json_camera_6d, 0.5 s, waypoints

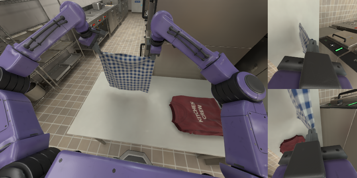R 116 -195 544, 5 26 96, 12 -96 26, 2. L -226 -242 556, 6 25 97, 36 -91 22, 2. Base. Head 8 50. Camera 690, 0 -64 -77
{"right": {"position": [0.116, -0.195, 0.544], "rotation": [-0.992, -0.099, 0.083, 0.117, -0.959, 0.257], "gripper": 0.002}, "left": {"position": [-0.226, -0.242, 0.556], "rotation": [-0.931, -0.336, 0.145, 0.361, -0.907, 0.216], "gripper": 0.002}, "base": [0.000, 0.000, 0.000], "head": [0.139, 0.871]}

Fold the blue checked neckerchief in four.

{"right": {"position": [0.092, -0.130, 0.490], "rotation": [-0.992, -0.097, 0.084, 0.123, -0.908, 0.400], "gripper": 0.005}, "left": {"position": [-0.251, -0.176, 0.502], "rotation": [-0.903, -0.378, 0.205, 0.428, -0.834, 0.349], "gripper": 0.000}, "base": [0.000, 0.000, 0.000], "head": [0.139, 0.871]}
